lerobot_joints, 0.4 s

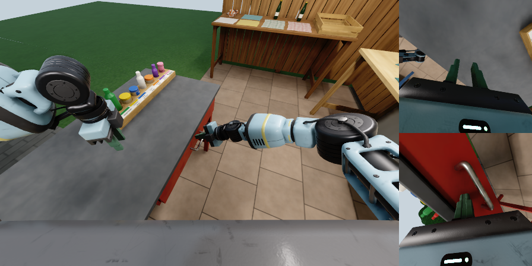R joints 104 20 -119 71 -6 11 17, 602 7 741, 29 76 -58, -53 -37 -76, 0. L joints 109 57 -75 123 90 -99 -13, 426 250 950, 1 0 -100, 98 20 1, 28. Torso joints 399. Base. Head 0 52. Camera 191 -1 1297, 62 0 -79, 0 -100 0
{"right_j1.pos": 103.6, "right_j2.pos": 19.7, "right_j3.pos": -118.7, "right_j4.pos": 70.8, "right_j5.pos": -5.9, "right_j6.pos": 11.0, "right_j7.pos": 17.0, "right_grip.pos": 0, "left_j1.pos": 108.9, "left_j2.pos": 56.7, "left_j3.pos": -75.0, "left_j4.pos": 122.5, "left_j5.pos": 90.1, "left_j6.pos": -98.8, "left_j7.pos": -13.3, "left_grip.pos": 26, "t1.pos": 399.4, "forward.pos": 0.0, "left.pos": 0.0, "turn_left.pos": 0.0, "pan.pos": -0.1, "tilt.pos": 52.1}

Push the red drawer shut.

{"right_j1.pos": 103.3, "right_j2.pos": 16.8, "right_j3.pos": -118.9, "right_j4.pos": 68.0, "right_j5.pos": -5.6, "right_j6.pos": 11.5, "right_j7.pos": 17.7, "right_grip.pos": 0, "left_j1.pos": 108.8, "left_j2.pos": 56.9, "left_j3.pos": -75.0, "left_j4.pos": 122.3, "left_j5.pos": 90.0, "left_j6.pos": -98.7, "left_j7.pos": -13.7, "left_grip.pos": 26, "t1.pos": 399.3, "forward.pos": 0.0, "left.pos": 0.0, "turn_left.pos": 0.0, "pan.pos": -0.1, "tilt.pos": 52.0}
